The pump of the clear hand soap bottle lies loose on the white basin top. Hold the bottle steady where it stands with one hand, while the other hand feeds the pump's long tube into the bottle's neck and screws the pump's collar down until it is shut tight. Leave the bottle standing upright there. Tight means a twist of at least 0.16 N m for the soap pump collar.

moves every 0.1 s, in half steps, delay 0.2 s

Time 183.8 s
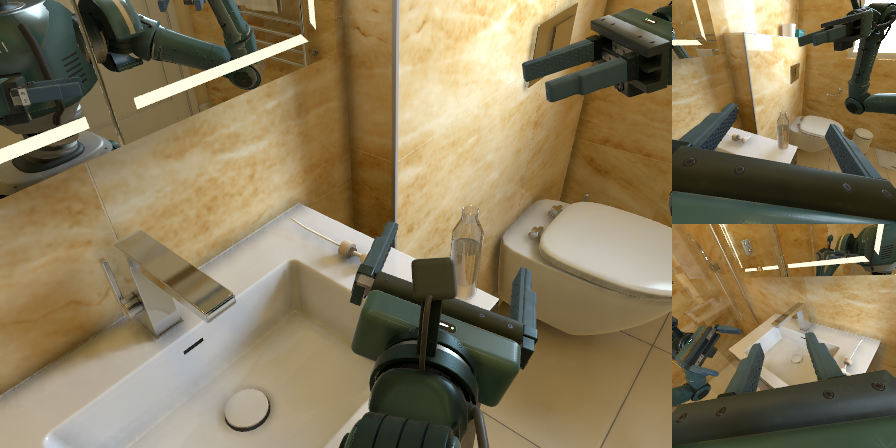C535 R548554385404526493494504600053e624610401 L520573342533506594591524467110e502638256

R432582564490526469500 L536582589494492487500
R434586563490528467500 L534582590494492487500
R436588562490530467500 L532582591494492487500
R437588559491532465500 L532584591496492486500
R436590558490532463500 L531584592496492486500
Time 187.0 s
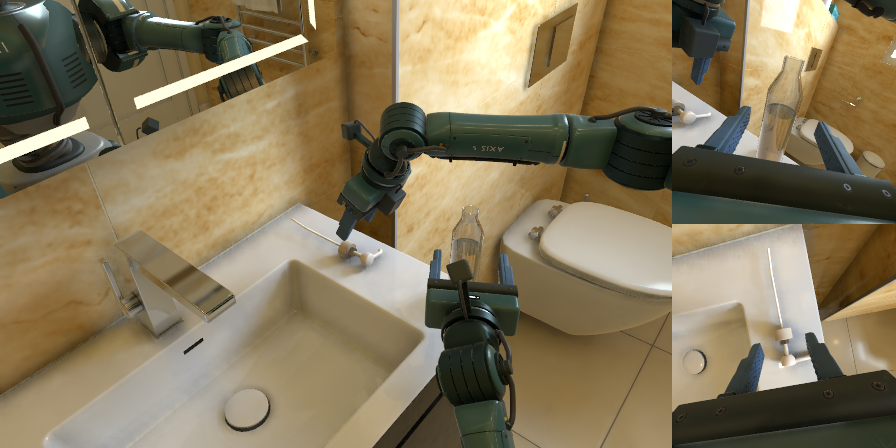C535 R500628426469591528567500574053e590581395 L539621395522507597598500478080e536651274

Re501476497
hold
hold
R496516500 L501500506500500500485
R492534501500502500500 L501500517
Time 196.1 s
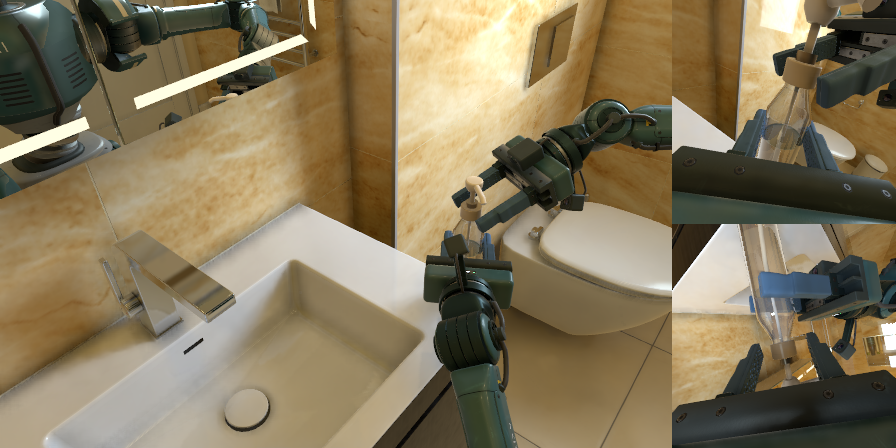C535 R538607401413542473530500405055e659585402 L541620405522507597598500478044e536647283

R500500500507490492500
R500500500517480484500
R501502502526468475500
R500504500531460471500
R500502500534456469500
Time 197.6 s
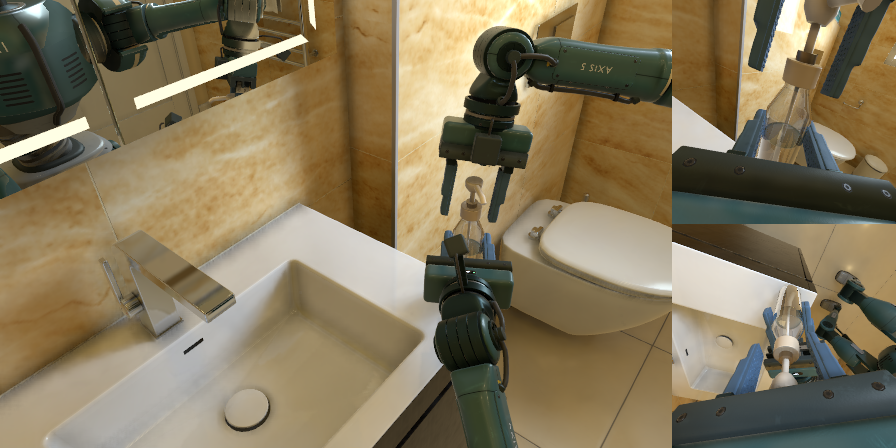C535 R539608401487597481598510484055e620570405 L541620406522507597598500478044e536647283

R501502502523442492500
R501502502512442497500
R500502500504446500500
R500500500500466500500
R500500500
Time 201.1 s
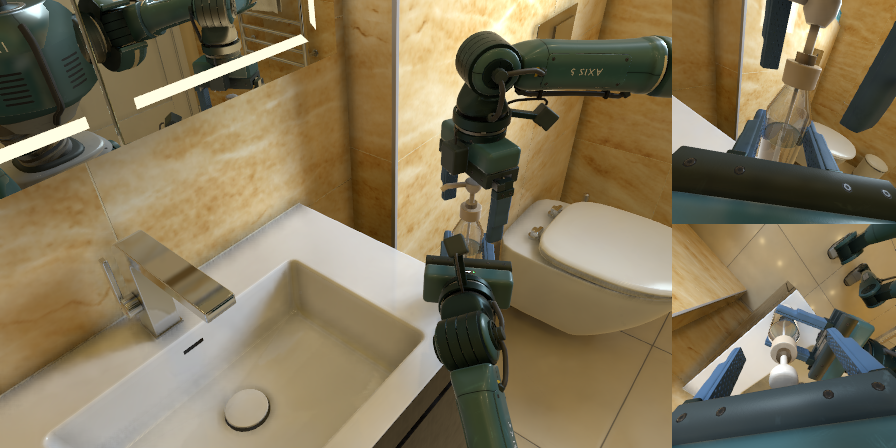C535 R540608401500600500534500406102e614563402 L540620405522507597598500478044e536647283

R500500500500496500500
R500500500500470500500
R500500500500440500500
R500500500500414500500
R500500500500398500500e500500500
R500500500500392500500
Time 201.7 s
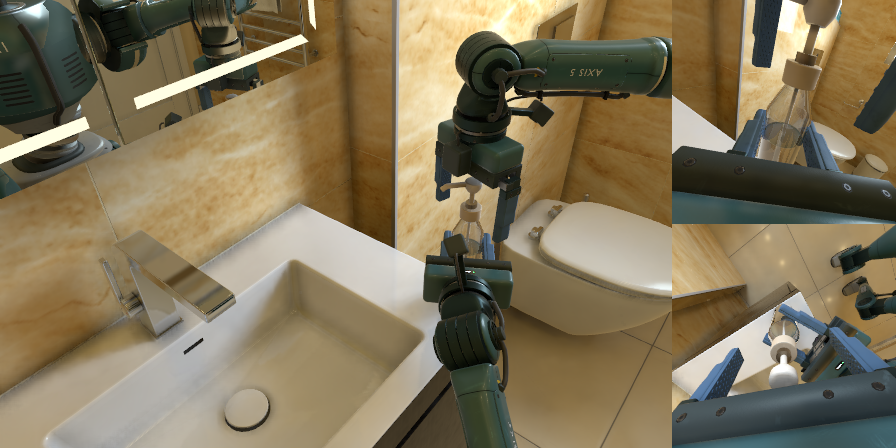C535 R540608401500600500554500416108e614564402 L540620405522507597598500478044e536647283

R500500500502392499500
R500502500502392499500
R498500501500390500500
R500500500500390500500
R500500500500392500500
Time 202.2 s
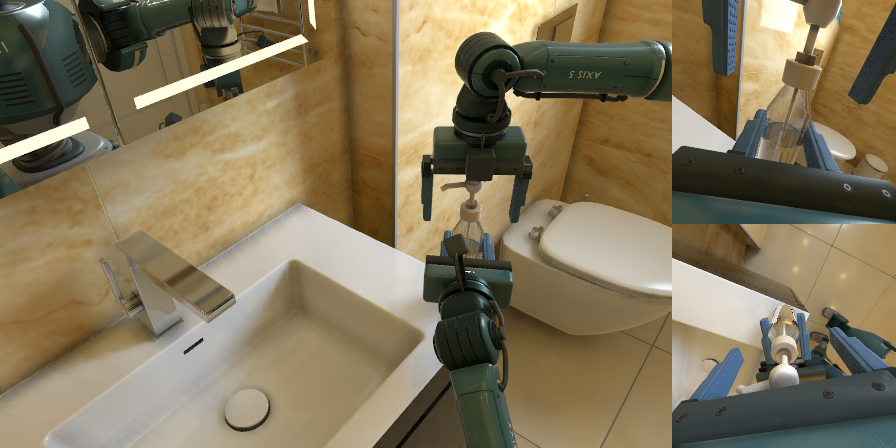C535 R540609401500600500600500495108e613565403 L540620406522507597598500478044e536647283

R500500500500392500500
R500500500500390500500
R500500500500390500500
R500500500500392500500
R500500500500392500500e500500500
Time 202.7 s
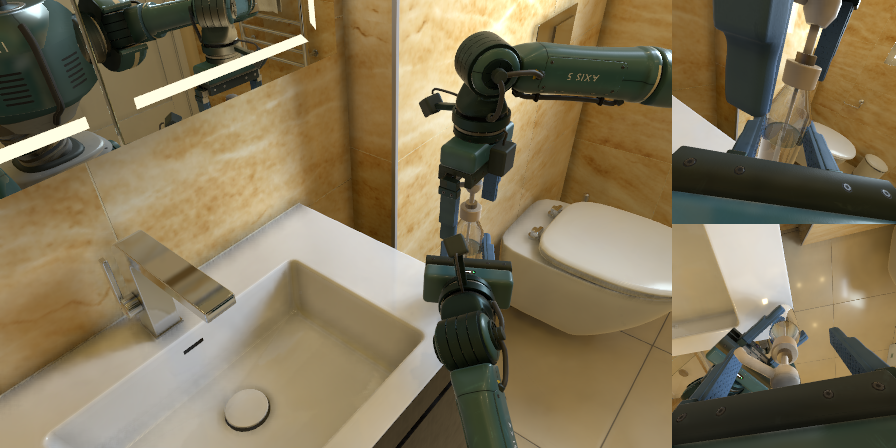C535 R540609401500600500558500582108e613567403 L540620406522507597598500478044e536647283

R500500500500392500500
R500500500501392502500
R500500500501390502500
R501500502502390499500
R500500500502392499500
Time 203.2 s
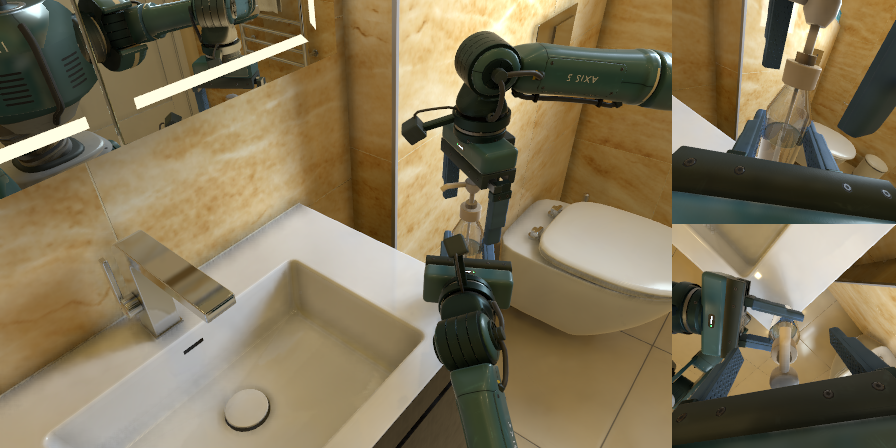C535 R540609401500600500464500593108e613569403 L540620405522507597598500478044e536647283

R499500498500392500500
R500500500500390500500
R501500502500390500500
R500500500502392499500e500500500
R500500500502392499500
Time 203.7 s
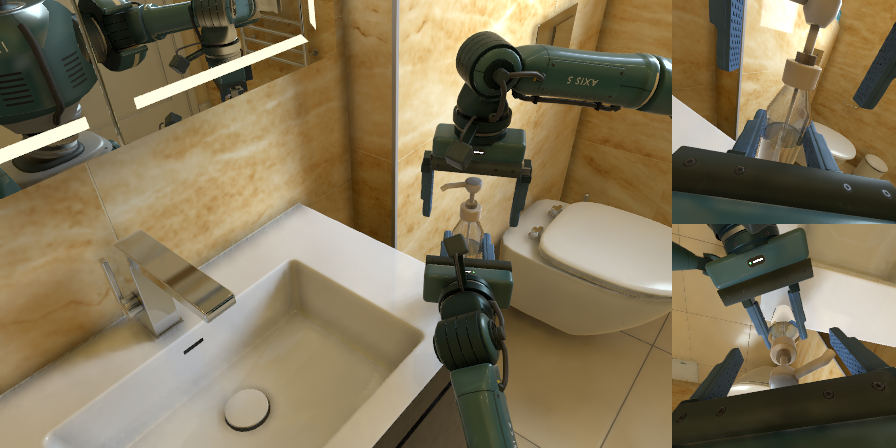C535 R540609401500600500402500520108e613570403 L540620406522507597598500478044e536647283

R500498500502392499500
R500500500499392498500
R500500500500392500460
R499500498500404500460
R500500500500422500460
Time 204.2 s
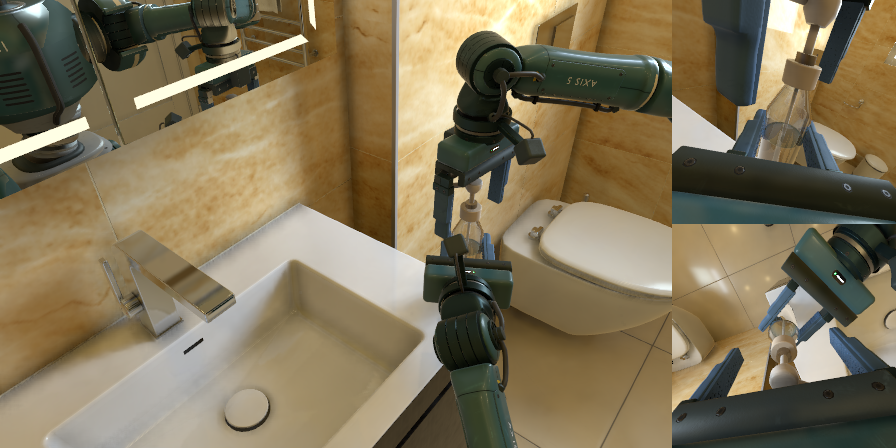C535 R540608401500600500429500429108e612571404 L540620406522507597598500478044e536647283

R500500500500454500465
R500500500500482500500
hold
R500500500502500499460
R500500500502502499460
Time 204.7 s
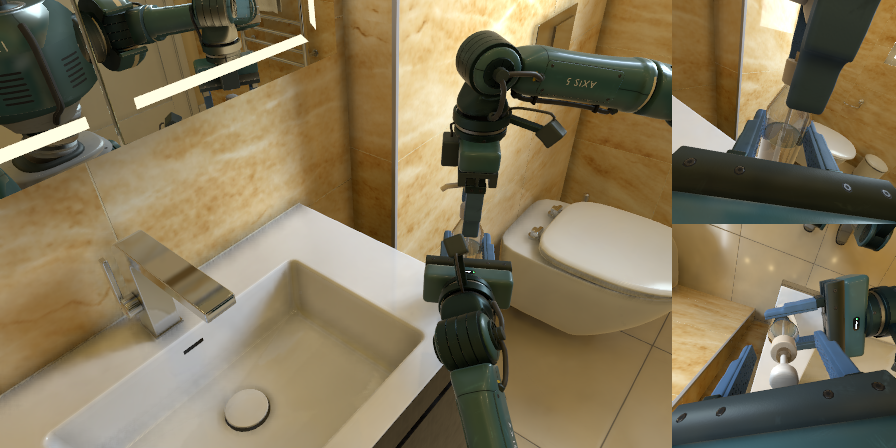C535 R540608401500600499479499402068e612572404 L540620406522507597598500478044e536647283

R500500500500502500460
R500500500500500500460
R500500500500500500466
hold
R500500500500506500500
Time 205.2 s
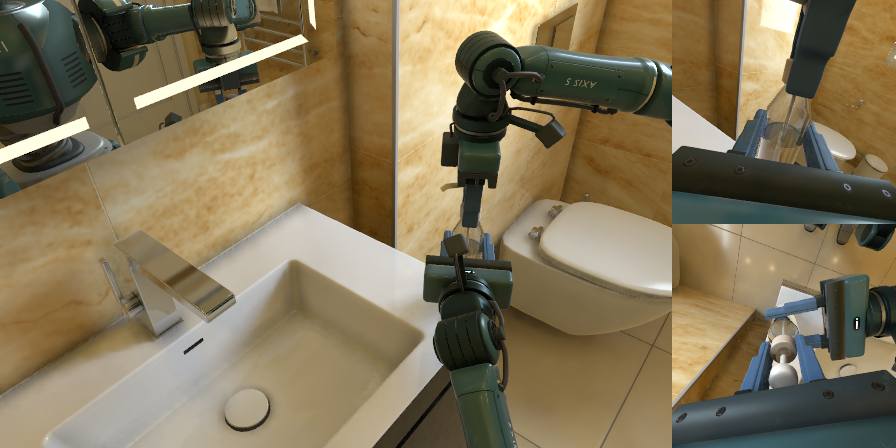C535 R540608401500600500479500402029e612572404 L540620406522507597598500478044e536647283

R500500500500532500500
R500502500500562500500e502492499
R500502500498588501500
R500502500498602501500
R500502500498610501500
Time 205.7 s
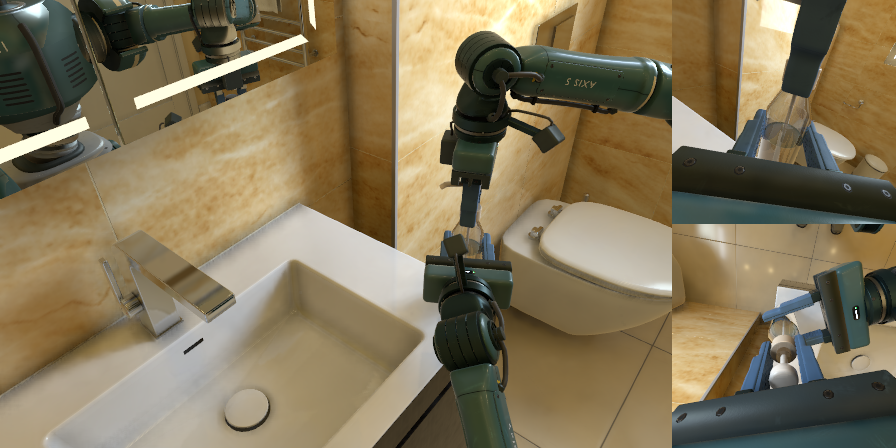C535 R540608401500600500458500409028e612571403 L540620405522507597598500478044e536647283

R499502498498612501500
R499502498498610501500
R499502498498610501500
R499502498498612501500
R499502498499612503500e502488499
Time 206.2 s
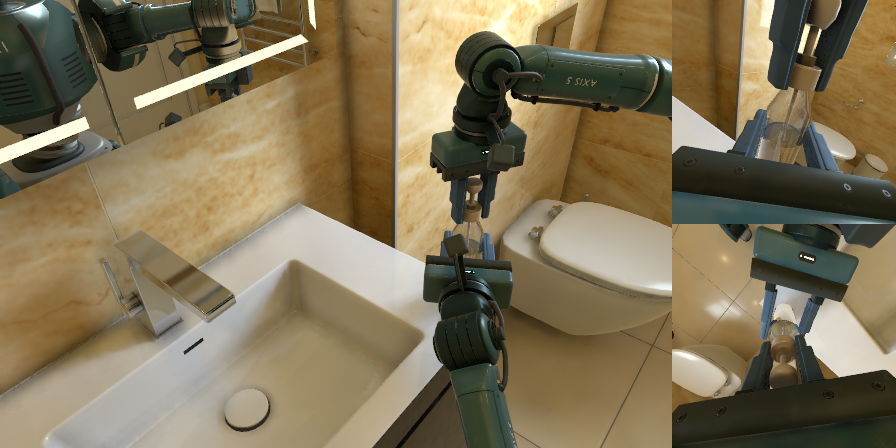C535 R540609401500600500403500475028e612571403 L540620405522507597598500478044e536647283

R497502499499610503500
R497502499499610503500
R498502501499612503500
R498502501499612503500
R498502501499612503500
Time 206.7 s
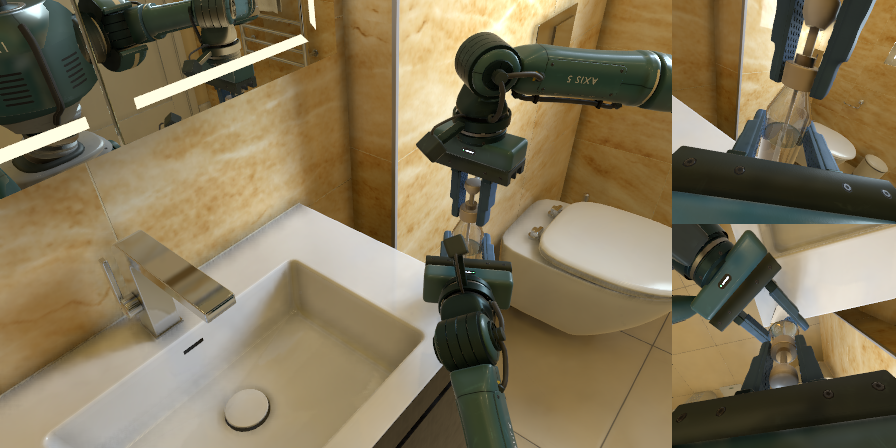C535 R540609401501600500434500575028e613569403 L540620405522507597598500478044e536647283

R498502501501612502500
R498502501501612502500
R498502501501610502500
R498502501501610502500e502492499
R498502501501612502500
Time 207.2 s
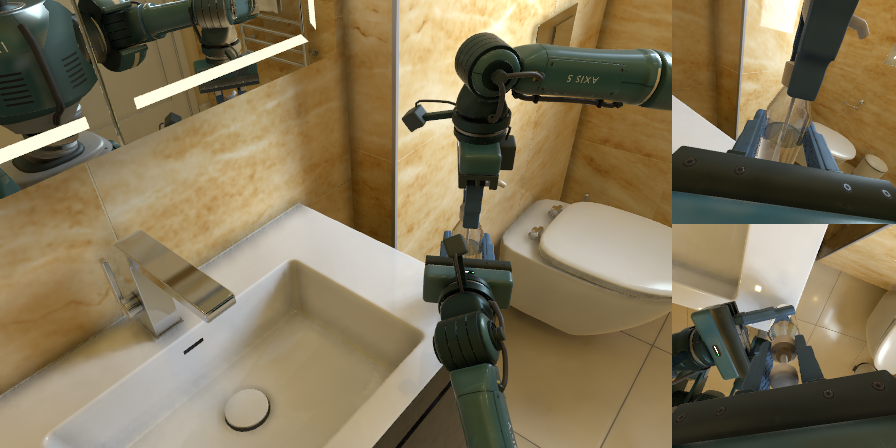C535 R540609401501600500529500596028e613568403 L540620405522507597598500478044e536647283

R498502501501612502500
R499502503501612502500
R499502503501612502500
R499502503501606502500e504488498
R499502503500584500500
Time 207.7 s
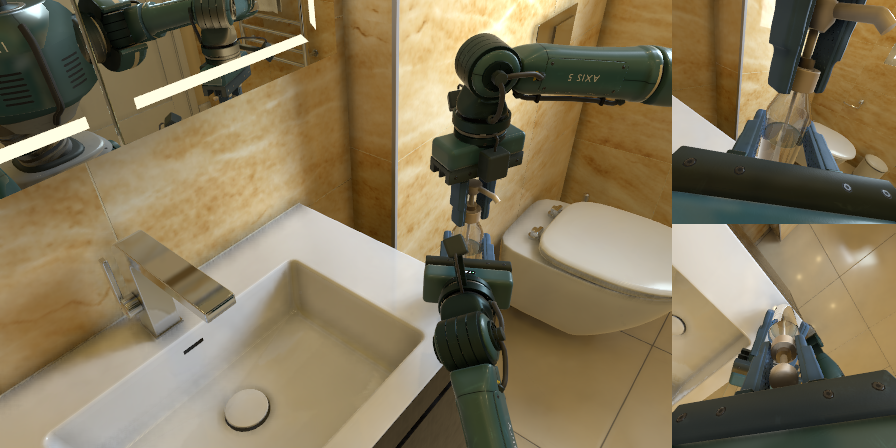C535 R540609401500600500597500526028e613566403 L540620405522507597598500478044e536647283

R498502501500560500500
R499502503501532502500
R500502500501514502500
hold
hold
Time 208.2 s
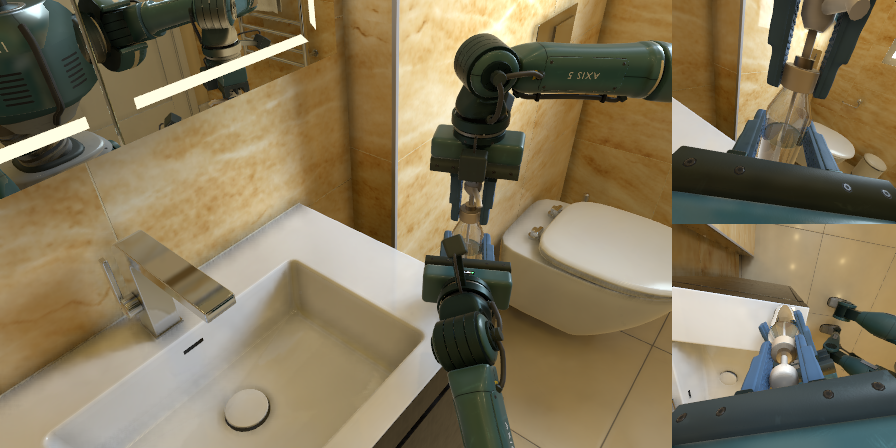C535 R540609401501600500593499463028e613565403 L540620405523507597597500477044e535647283

R498502501500510500500
R498502501500520500500
R500502500501526502500
R499502498501524502500
R500502500498516501500
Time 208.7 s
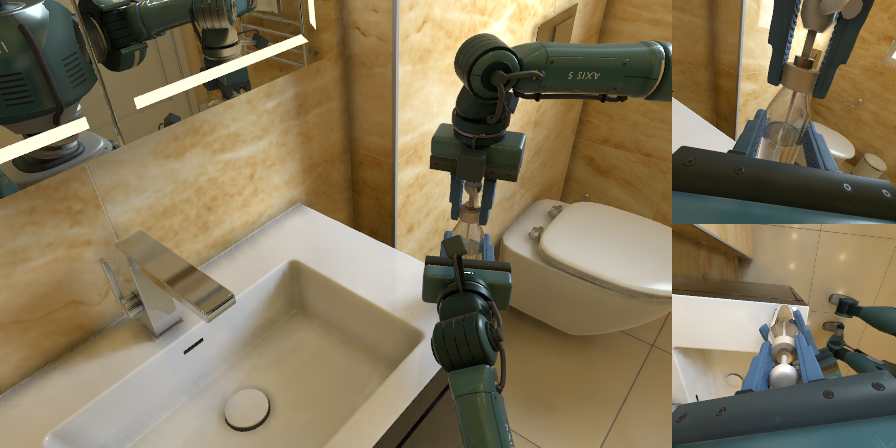C535 R540609401501600500590499456028e613565403 L540620405523507597597500477044e535647283

R498502501498508501500
hold
hold
R500502500500504500532
hold
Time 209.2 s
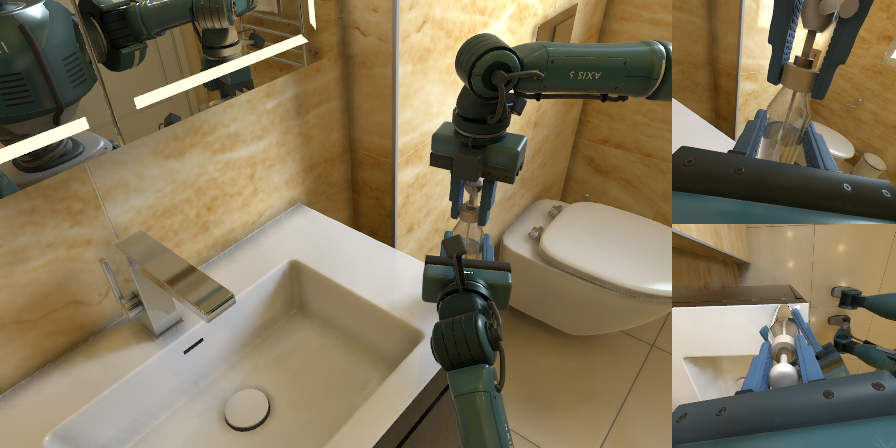C535 R540609401500600500585500447028e614564403 L540620405523507597597500477044e535647283

R500500500
hold
hold
hold
R500486500 L500500500500500500540
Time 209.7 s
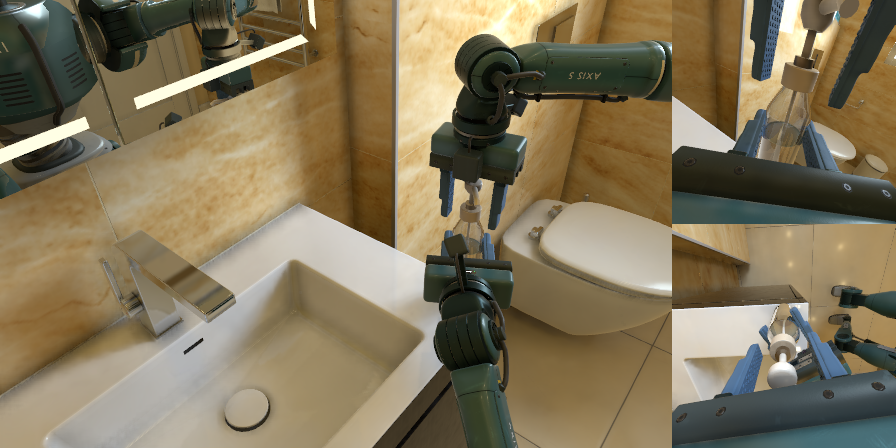C535 R540609401500600500584500446060e613565403 L540620406522507597598500478043e536647283

R500464500 L500500500500500500540
R502438499500500509500 L500500500500500500540
R506418499499500522500
R514416502499500538500
R522432501499500547500
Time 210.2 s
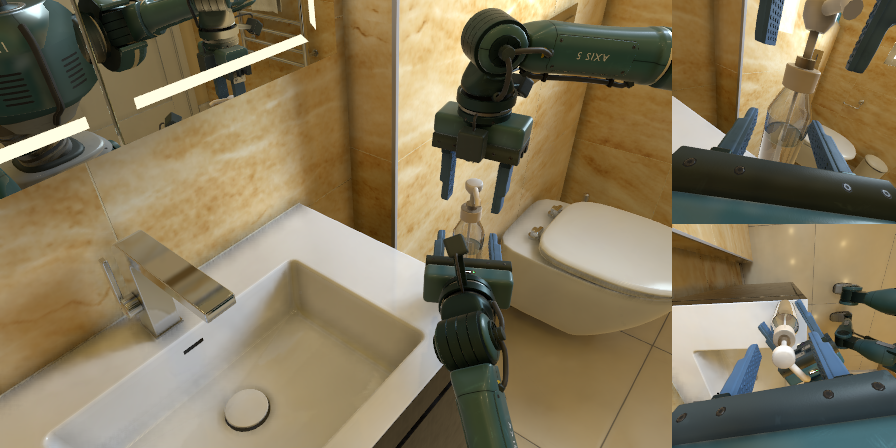C535 R540602401498600500584502446060e614562402 L540620406522507597598500478063e536647283

R531452501498500549500 L496500486498498501500
R542466501498500545500 L490498463494496501500
R547478501498500534500 L485492439487494501500
R547488501499500522500 L481482419482490504500
R533496500499500512500 L477478416480488505500
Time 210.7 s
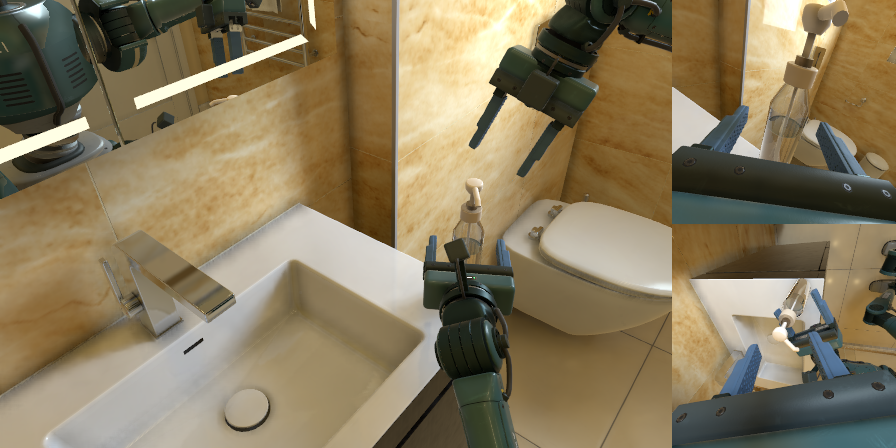C535 R548585401457590500576536446060e638564404 L539619400520510597598500480085e537648281

R517500499 L479474424484490503500
L483474439487494501500e499504487
L488476455
L494482472
L497492488
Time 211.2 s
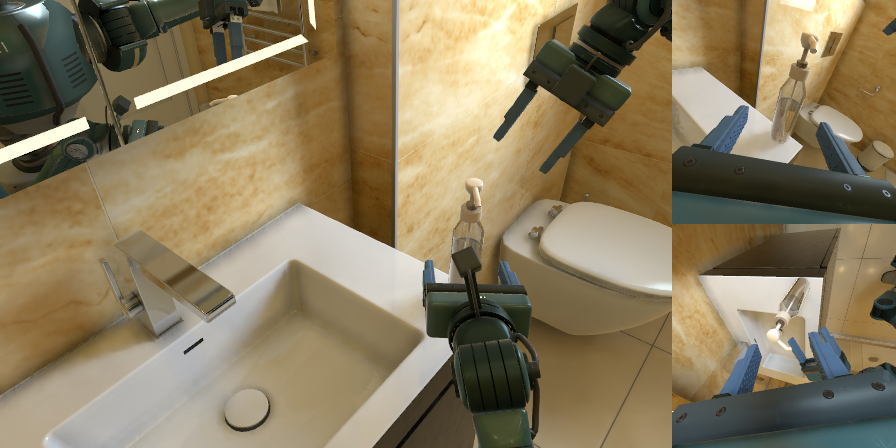C535 R554584401450587499573541445060e649568403 L534613381512524596599500488085e537652273

hold
hold
hold
L500500500500498500500
hold
hold
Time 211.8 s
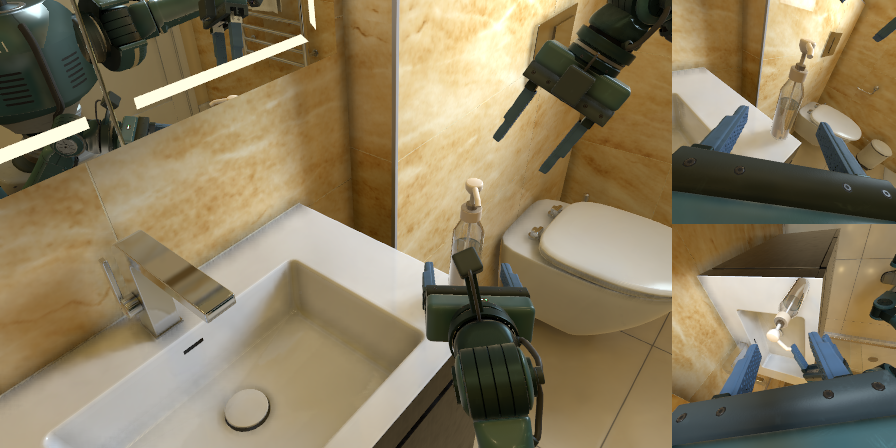C535 R554585401450587499573541445060e649567403 L533612379512524596599500488085e537652273

hold
hold
hold
hold
hold
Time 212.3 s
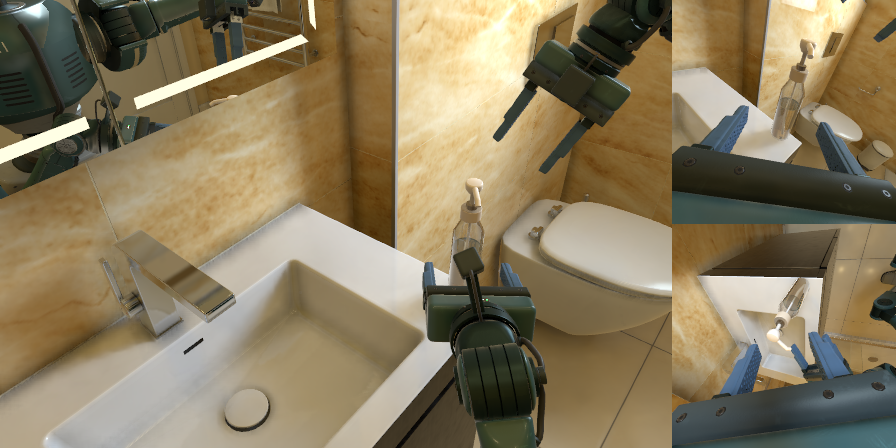C535 R554585401450587499573541445060e649567403 L534612379511524596599500489085e537652273

hold
hold
hold
hold
hold
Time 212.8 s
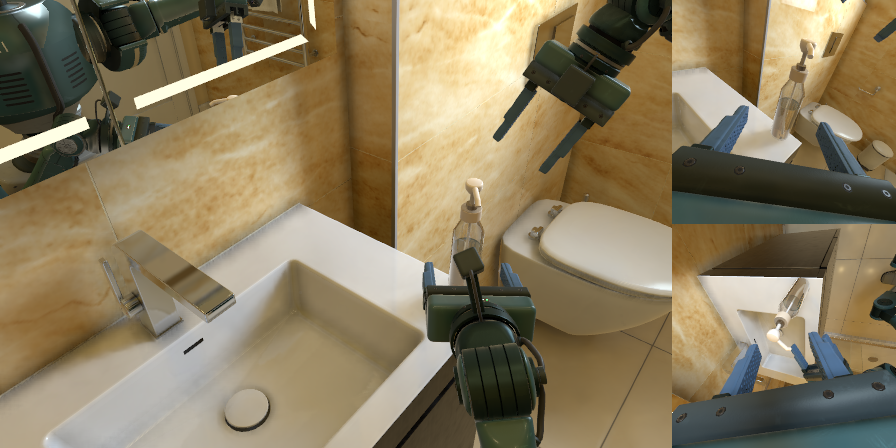C535 R554585401450587499573541445060e649567403 L534612379511524596599500489085e537652273

done
